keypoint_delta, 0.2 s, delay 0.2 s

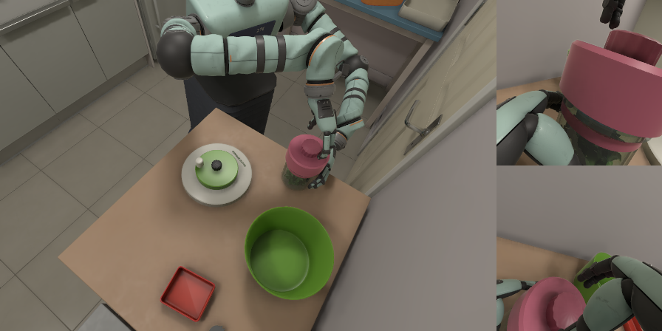R 208 497 377, 0 100 1, 24 1 -97, 76, tips 13 -5 104, 18 83 105, 4 84 105. L 210 635 376, -88 42 -21, -22 3 97, 81, tips 12 18 99, 17 -100 98, 3 -97 101. Base. Camera 687, 7 86 51, 100 -8 0

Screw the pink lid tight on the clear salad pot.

R500500500499500504501500496t500500500i500501500m500500500 L494500499500498502500502502t501497502i501507505m500505503 B500500500
